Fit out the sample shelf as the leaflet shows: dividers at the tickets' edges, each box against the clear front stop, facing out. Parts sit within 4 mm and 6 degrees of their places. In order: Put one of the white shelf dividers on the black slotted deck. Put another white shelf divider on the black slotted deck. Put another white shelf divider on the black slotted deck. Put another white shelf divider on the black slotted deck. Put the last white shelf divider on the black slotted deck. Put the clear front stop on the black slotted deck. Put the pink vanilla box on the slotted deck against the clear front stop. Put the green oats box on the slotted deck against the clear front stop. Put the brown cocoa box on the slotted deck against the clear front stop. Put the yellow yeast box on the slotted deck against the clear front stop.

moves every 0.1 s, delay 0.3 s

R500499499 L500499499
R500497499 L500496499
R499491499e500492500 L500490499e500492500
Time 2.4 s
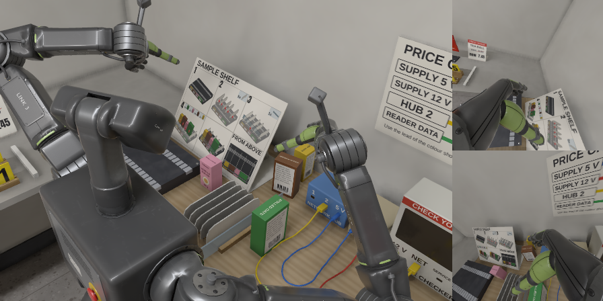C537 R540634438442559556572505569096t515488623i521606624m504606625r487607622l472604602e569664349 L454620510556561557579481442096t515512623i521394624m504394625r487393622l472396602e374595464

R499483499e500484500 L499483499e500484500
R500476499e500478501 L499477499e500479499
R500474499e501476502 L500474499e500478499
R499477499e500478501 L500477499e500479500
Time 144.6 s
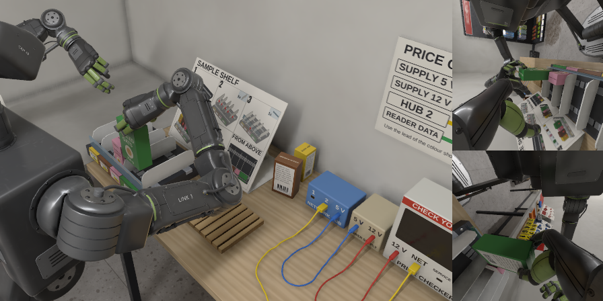C537 R436662489454570555425502434039t515519624i523574626m506574625r490543556l478542551e495657419 L409649533564574519471500596069t515495624i524411625m506411625r490460566l478461560e319628501

R500507500
R500507498
R501505498
R501503498
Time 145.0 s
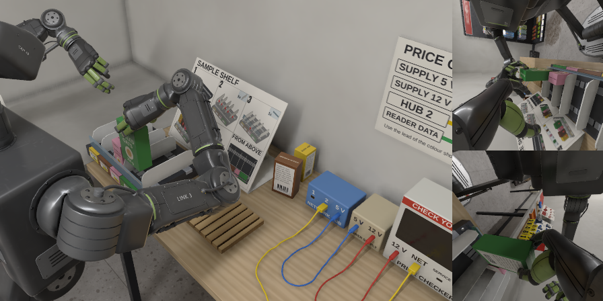C537 R436664491454571553425501434039t515519624i523574626m506574625r490543556l478542551e493658420 L409649533564574519471500596069t515495624i524411625m506411625r490460566l478461560e319627501

hold
hold
hold
hold
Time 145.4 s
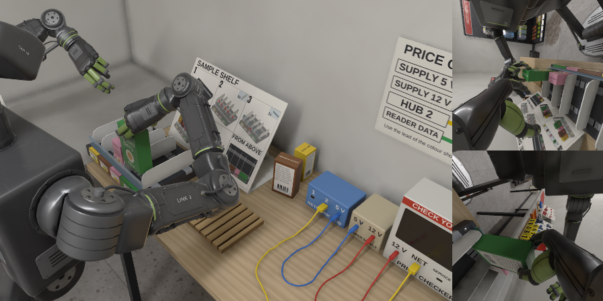C537 R436667490454571553425501434039t515519624i523574626m506574625r490543556l478542551e493659419 L409649533564574519471500596069t515495624i524411625m506411625r490460566l478461560e319628501

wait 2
R500503498
R500508498
R500515498
R500519498
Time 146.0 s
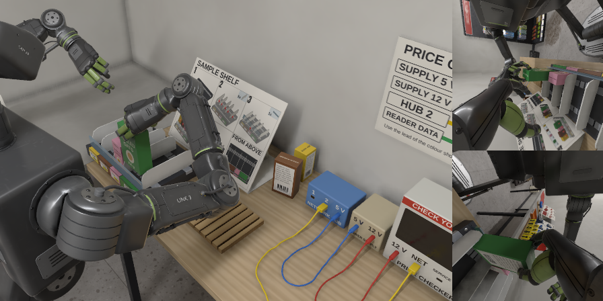C537 R436667491454571553425501434039t515519624i523574626m506574625r490543556l478542551e493660419 L409649533564574519471500596069t515495624i524411625m506411625r490460566l478461560e319627501

R500519498
R501516499e500504498
R501511499
R500507498500500499500
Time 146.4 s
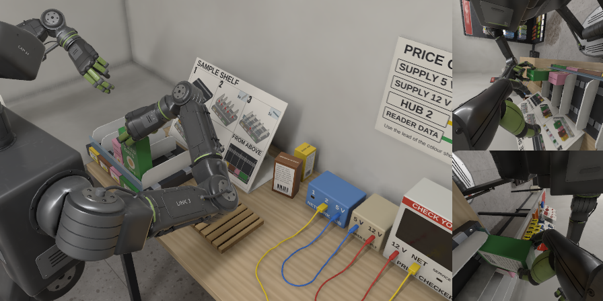C537 R435675490454571553425501434039t515519624i523574626m506574625r490543556l478542551e492664417 L409649533564574519471500596069t515495624i524411625m506411625r490460566l478461560e319628501

R499504498
R500501498
R500500498
Rt502518496
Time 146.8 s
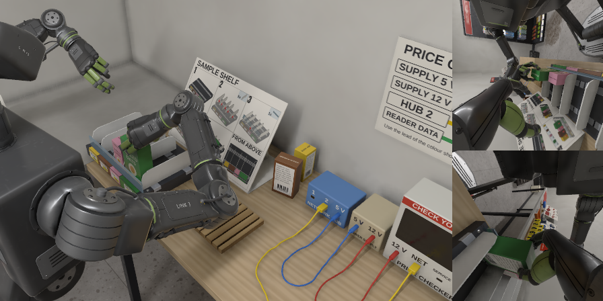C537 R436680491454571553425501434039t515519624i523574626m506574625r490543556l478542551e492665416 L409649533564574519471500596069t515495624i524411625m506411625r490460566l478461560e319628501

hold
hold
R500498498
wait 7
R500499498t501513498i500493499m500494499
Rt500504500i500498500m500498500
R500500499t500499500i500501500m500501500
Rt500497500i500504500m500503500
Rt500495500i500506500m500505500
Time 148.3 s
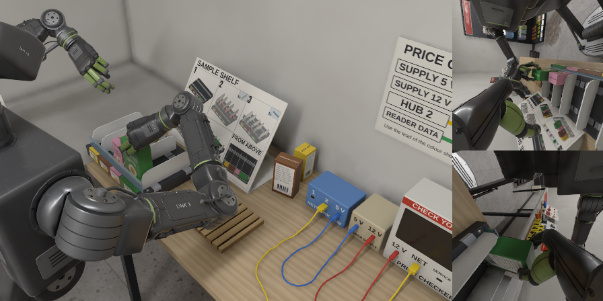C537 R436680490454571553425501434042t515517625i524574626m506574625r490543556l478542551e493665416 L409649533564574519471500596069t515495624i524411625m506411625r490460566l478461560e319628501

Rt500489500i500512500m500512500r500498504l500499501
Rt500491500i500509500m500510500r500499504l501498505
Rt500495500m500506500r500498507l500499504
Ri500501500l501499506
Rr500499505
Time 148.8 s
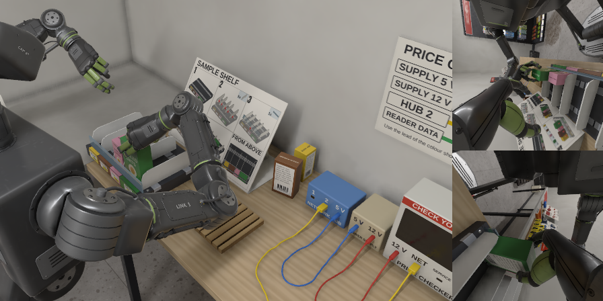C537 R435680491454572553425501434061t515508625i524585626m506584625r490541559l478540552e492665416 L409649533564574519471500596069t515495624i524411625m506411625r490460566l478461560e319628501

R501499498r500500502l501499504
R501498498r500500502l500500502
R500497498
R500494498
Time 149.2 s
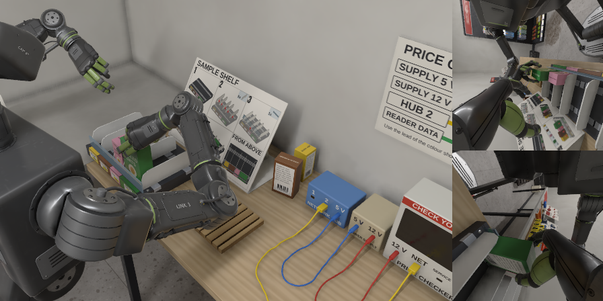C537 R436680490454572553425501434063t515508625i524586626m506586625r490540565l479539558e492665416 L409649533564574519471500596069t515495624i524411625m506411625r490460566l478461560e319628501

R500489499
R500481499
R502476498499501501500m500501500
R507478497498505503500
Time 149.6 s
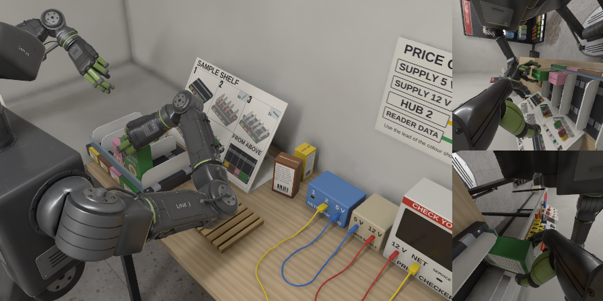C537 R436678490454572553425501434063t515508625i524586626m506586625r490540566l478539559e493664417 L409649533564574519471500596069t515495624i524411625m506411625r490460566l478461560e319628501

R512484497496508504500
R518491496494511505500
R522496496493514506500
R523499496492515507500
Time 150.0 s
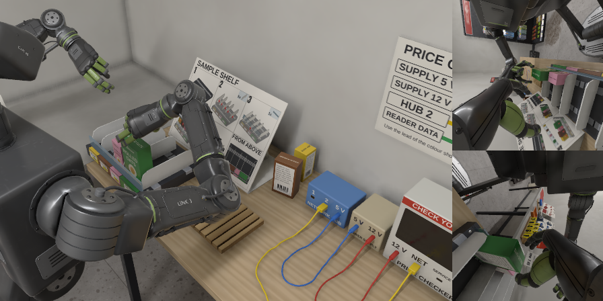C537 R438669490455572553421496439063t515508625i524586626m506586625r490540566l478539559e495661416 L409649533564574519471500596069t515495624i524411625m506411625r490460566l478461560e319628501

R523499495492515508500
R522499495492515507500
R522499496492515507500
R523499496493516507500
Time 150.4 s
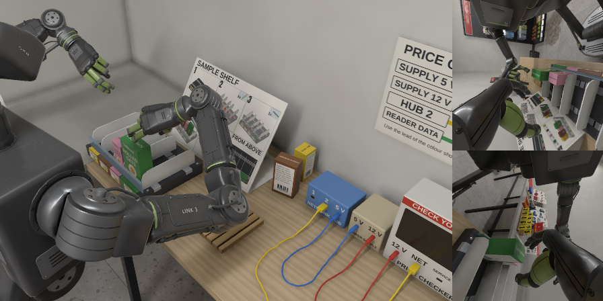C537 R448669489460574554411482459063t515508625i524586626m506586625r490540566l478539559e499664409 L410649533564574519471500596069t515495624i524411625m506411625r490460566l478461560e319628501

R523499496493515507500
R523500496492515507500e510501483
R522499496492515507500
R522499496492515507500
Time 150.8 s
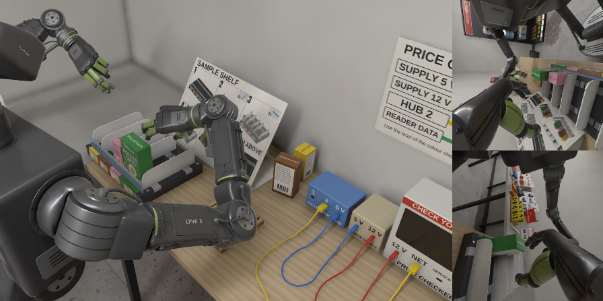C537 R459669487465576554407468484063t515508625i524586626m506586625r490540566l478539559e503667401 L409649533564574519471500596069t515495624i524411625m506411625r490460566l478461560e319628501

R522499496492515507500
R522500496493515507500
R523500496493515507500
R523500496492515506500
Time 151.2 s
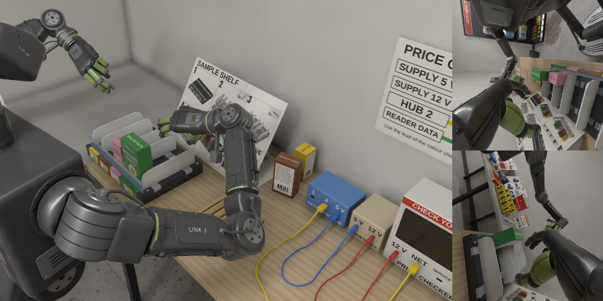C537 R469669486469580552410458510063t515508625i524586626m506586625r490540566l478539559e507667394 L409649533564574519471500596069t515495624i524411625m506411625r490460566l478461560e319628501

R523500496492515506500
R523500496492515507500
R523500496492515507500
R522500496493515507500
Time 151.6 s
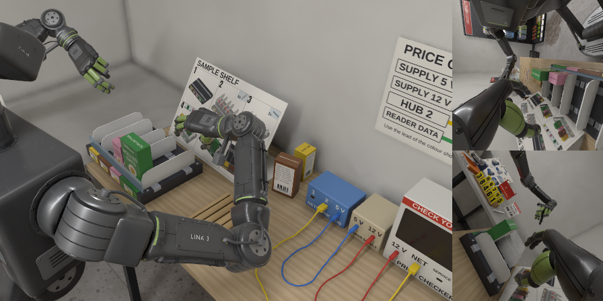C537 R479670485472583549420452536063t515508625i524586626m506586625r490540566l478539559e510667387 L409649533564574519471500596069t515495624i524411625m506411625r490460566l478461560e319628501

R522500497493515507500
R523500497492515507500
R523500496492515507500
R523500496493515506500
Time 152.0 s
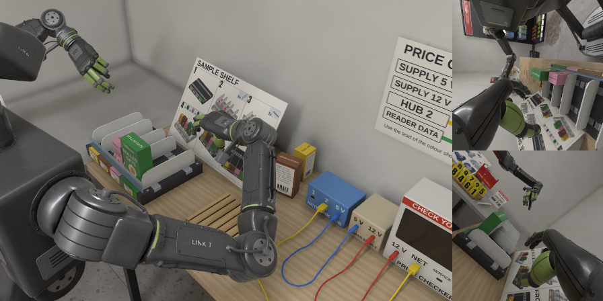C537 R489670484474585545436450559063t515508625i524586626m506586625r490540566l478539559e512667381 L409649533564574519471500596069t515495624i524411625m506411625r490460566l478461560e319628501

R523501496492515506500
R523500496492515507500e506491492
R523500497493515507500e506490492
R523500497492515507500e505492494
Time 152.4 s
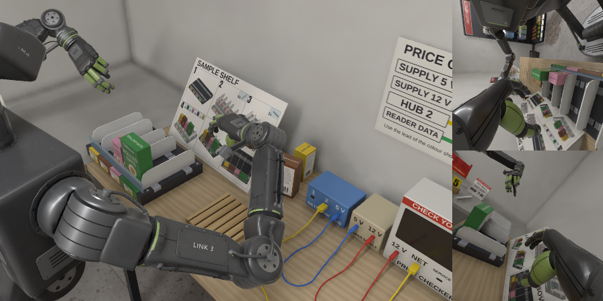C537 R499671482475588540457453577063t515508625i524586626m506586625r490540566l478539559e514664376 L409649533564574519471500596069t515495624i524411625m506411625r490460566l478461560e319628501

R523500496492515507500
R523500496492515506500
R523500496492515506500
R523501497492515507500
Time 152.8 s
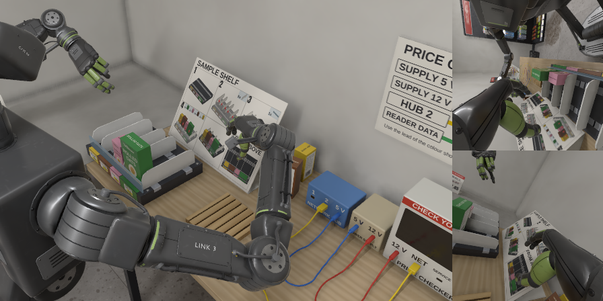C537 R510671481473590535482460590063t515508625i524586626m506586625r490540566l478539559e516661373 L410649533564574519471500596069t515495624i524411625m506411625r490460566l478461560e319628501

R523501497492515507500
R523500496492515506500
R523500496492515506500
R523500496492515506500
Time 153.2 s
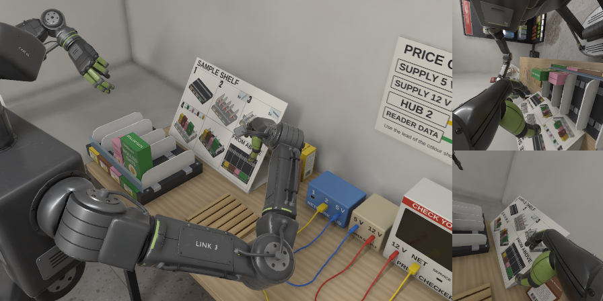C537 R520672480471591530507471595063t515508625i524586626m506586625r490540566l478539559e518657372 L410649533564574519471500596069t515495624i524411625m506411625r490460566l478461560e319628501

R523500497493515507500
R523500497493515507500
R522501497492514506500
R522502500492513506500
